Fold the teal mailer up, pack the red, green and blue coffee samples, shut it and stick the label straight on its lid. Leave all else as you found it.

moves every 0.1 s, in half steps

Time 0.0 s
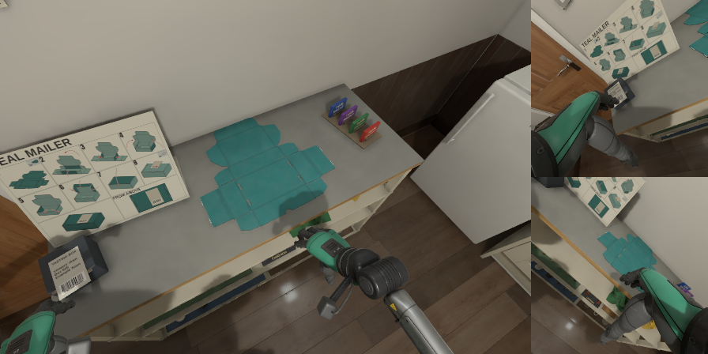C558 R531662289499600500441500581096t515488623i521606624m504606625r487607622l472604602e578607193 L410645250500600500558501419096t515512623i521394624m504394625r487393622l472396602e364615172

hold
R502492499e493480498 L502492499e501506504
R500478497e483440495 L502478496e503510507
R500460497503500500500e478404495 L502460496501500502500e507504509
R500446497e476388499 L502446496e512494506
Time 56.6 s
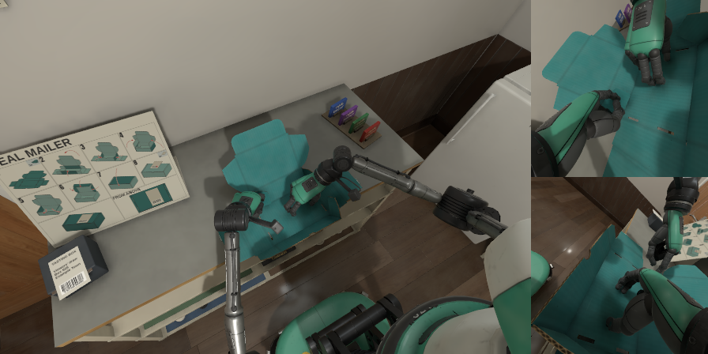C558 R531691338499600500409499459055t514510624i524580625m506580625r490540566l479539560e629655321 L493685330500600500477500403000t533422594i529390621m505460564r490463559l478462555e490668229

L500506510
Rt500498501 L490490488502504499500i500499500
Rt501500501m500502501 L483478465504506499500
Ri500505501 L488476438510506497500
Rt501501500i500503501 L499484416513506494500
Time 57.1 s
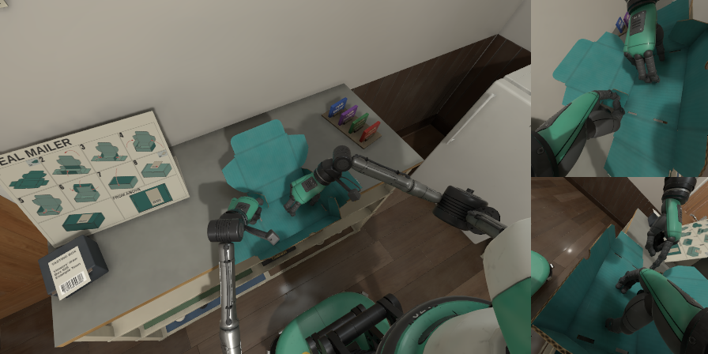C558 R531691338499600500409500459058t515509625i524582625m506580625r490540566l479539560e629655321 L491681322501600505474505404000t533422594i529389621m505460564r490463559l478462555e488668224

Rt500502500 L488486408513510494500i500501500e503508395
Rt500503500i500502501 L463484406513514494500e503498401
Rt500504500 L446488410513520494500e500490408
Ri500501500 L442496411513524494500e502486416
Rt501505499 L452506411512530493500e511488427
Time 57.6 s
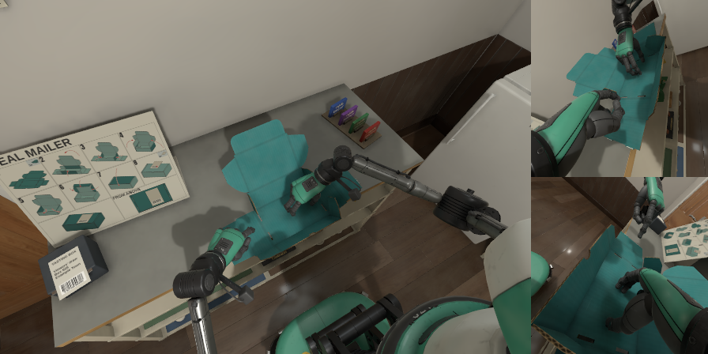C558 R531691338499600500409499459057t515510625i524582626m506581626r490540566l479539560e630655321 L482678299507598517460518410000t533422594i529390621m505460564r490463559l478462555e489667199

Ri500500499 L467514411511532491500e518492437
Rt501506499 L491520418508526494500
Rt500504500 L509526431503516498500
Ri500499500 L527536450
L533542468497502500500
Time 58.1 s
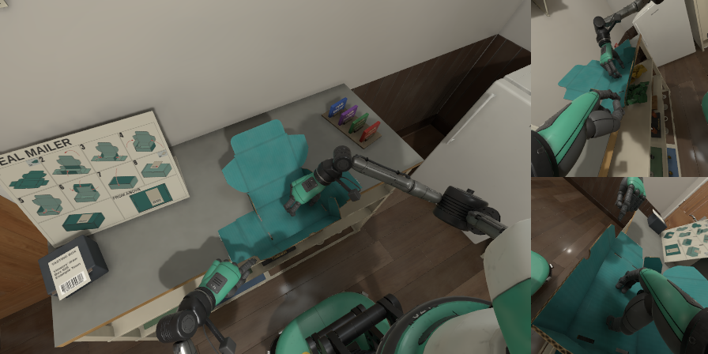C558 R531691338499600500409499459054t515513624i524582625m506581625r490540566l479539560e630655321 L484685282513597520447524419000t533422594i529390621m505460564r490463559l478462555e497667184

L537544486496500501500
Rt500504501i500498501 L537540498494500502500
L525528506
Ri500497501
Rt500504500i500497500
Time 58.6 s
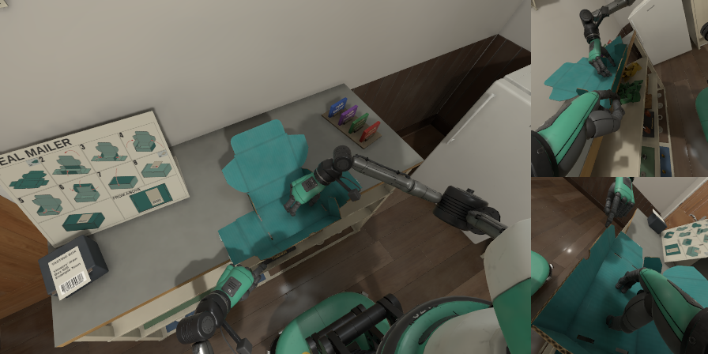C558 R531691338499600500409499459054t515513625i524582626m506581626r490540566l479539560e629655321 L490691281512598518446521418000t533422594i529390621m505460564r490463559l478462555e502667181

L498500501
hold
R503516500t500505499i500496499 L500496510498500501500
R503518500 L502486529497502502500
R503520500 L501476546494506505500
Ri499498500m500500501 L497468554491510505500
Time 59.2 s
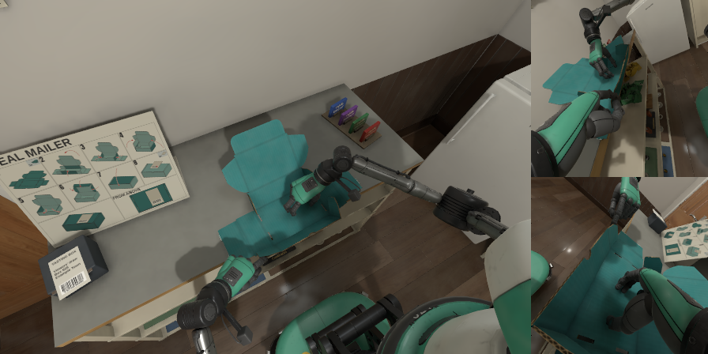C558 R531691338499600501409500459053t515513624i524579625m506581625r490540566l479539560e629655321 L490688287510598515444518419000t533422594i529391621m505460564r490463559l478462555e498668186

L494464553489512506500i499500500
L497464557489514509500i499500500
Rm500500501 L507466556488516510500
Rt500505500i500499501 L518470555488518510500
Ri500500501 L529476549489518512500i500497499
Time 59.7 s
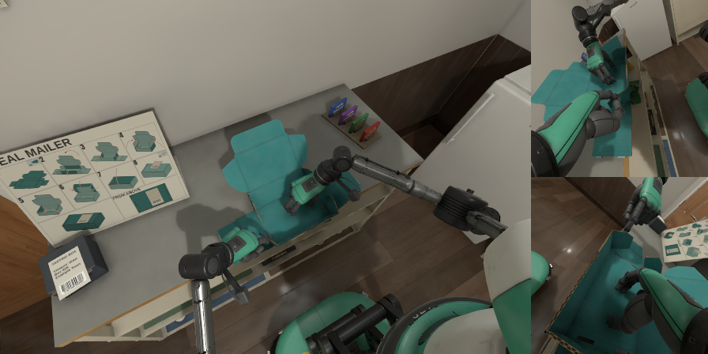C558 R531691338499600501409499459050t515515624i524579625m506580625r490540566l479539560e629655321 L491680299503600503432504427000t533422594i528393622m505460564r490463559l478462555e483664205

L538484544489516512500i500496499
Rt500503500 L543492535489516512500i500495499
Rt500502500i499501500 L547500527489516512500i500496499
L545508515490514510500i501496499
Rt500501500i499502500 L541516503495510507500
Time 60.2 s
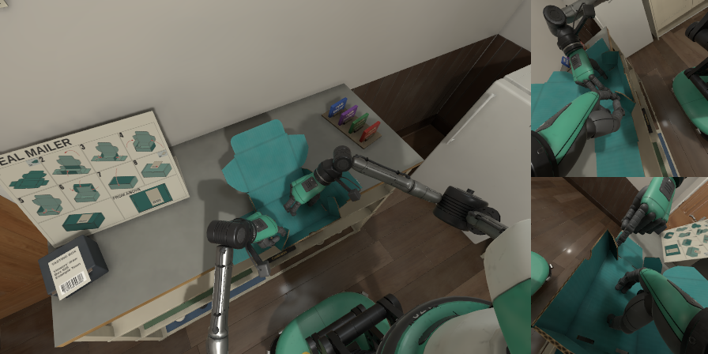C558 R531691338499600500409499459049t515516624i524579625m506581625r490540566l479539560e629655321 L502679306492599494424490436000t533422594i528389621m505460564r490463559l478462555e480662220

Rm501500500 L532516495
R503520500t500500501 L517510496i501498499
Rt500499500i500502500 L494500502500498497500i501498499e506506498
L469488507502494496500
Rt500498500i500503500 L448484503507490492500i501500500
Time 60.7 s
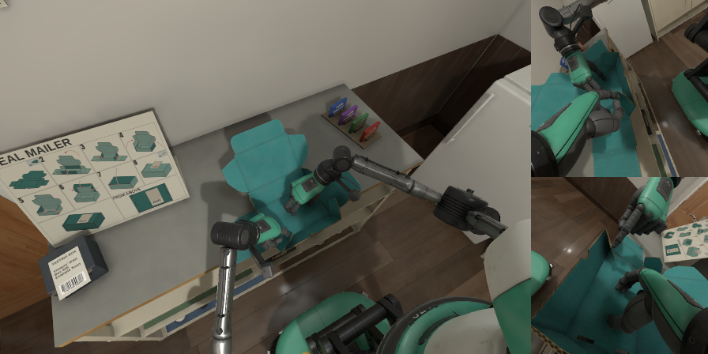C558 R531691338499600500409499459049t515515624i524579625m507580625r490540566l479539560e629655321 L502679305494600495424492435000t533422594i529386620m505460564r490463559l478462555e482664219

Ri500503501 L438490486511484488500
Rt500498501 L439504472515478483500i500504501
Rt500497501i500504501 L446516461518476481500
Rm499500501 L453526461521474481500
L456532458523474481500e555522412
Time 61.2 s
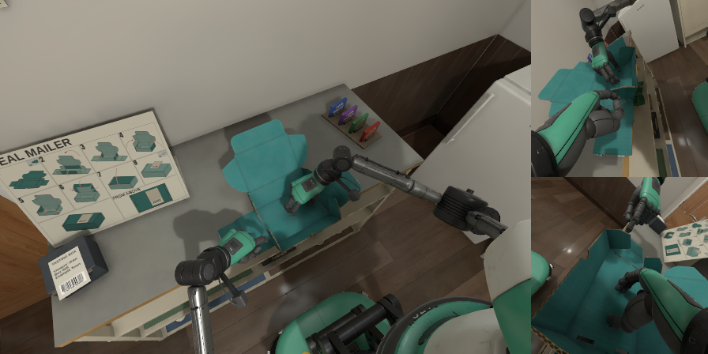C558 R531691338499600500409499459049t515515624i524579626m507580625r490540566l479539560e629655321 L489682298509599511439514422000t533422594i529390621m505460564r490463559l478462555e484665202

Rt500496500i500505500 L460540453525474483500e571526415
L461550442523474484500e583522418
Rt500495500i500506500 L465562433522474485500
L470574434521476488500
Rm500501500 L482580448518476491500
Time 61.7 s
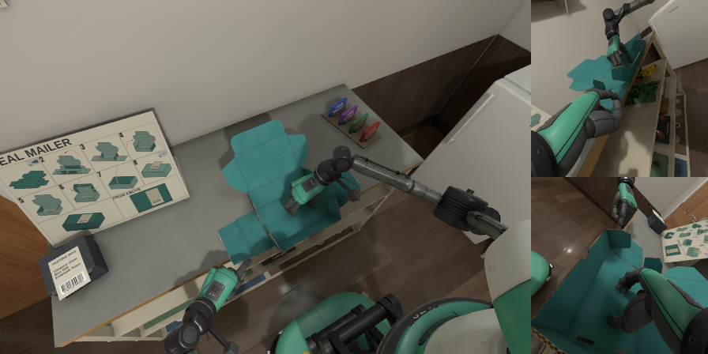C558 R531691338499600501409499459050t515515624i523580625m506580625r490540566l479539560e629655321 L480696283516593534460538417000t533422594i529390621m505460564r490463559l478462555e506670182

Rt500495500 L491580476513478494500
L493566503507482497500
Rt501494501 L487544526504488499500
Ri501504501m500501501 L482512532
Rt501493501 L483486527500498500500
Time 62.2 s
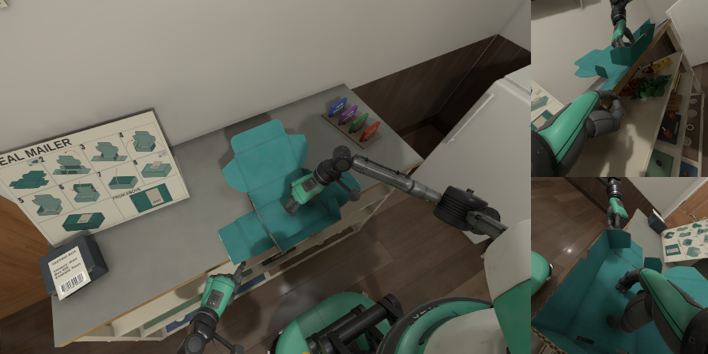C558 R531691338499600501409499459050t515515625i524581626m506580625r490540566l479539560e629655321 L477706286514590542471544415000t533422594i529390621m505460564r490463559l478462555e515673183

Ri501503500 L485464517
L490450510i499500500
L495440509498504501500
Ri500502500m500502500 L498436514494508502500
L502436522491512502500i499499500
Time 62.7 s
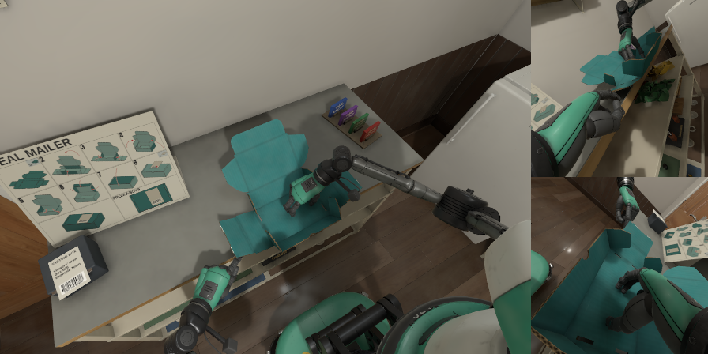C558 R531691338499600501409500459055t515511625i524582625m506580625r490540566l479539560e629655321 L476693288514591539467541415000t533422594i529391622m505460564r490463559l478462555e509671184

L507438525490514503500i499498500
Rt500498500i500501501 L512442528490514503500
L518444532490514503500
Ri499500500 L523450535490514503500i500498499
Rt500499499 L527454537491514505500i500499499
